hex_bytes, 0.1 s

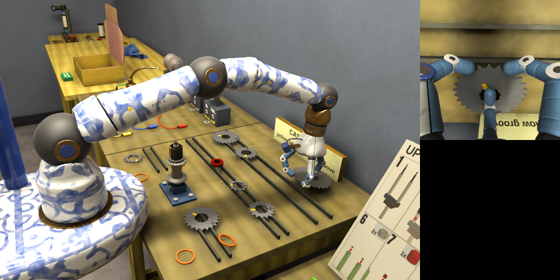R 276 568 846, -10 99 -6, 4 7 100, 45, tips 0 -32 134, 26 14 133, -26 15 133. Base. Camera 603, 1 46 89, 100 -2 0

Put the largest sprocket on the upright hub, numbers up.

8277F97CB7E37EA800C9C800800800800800800800800800800800800
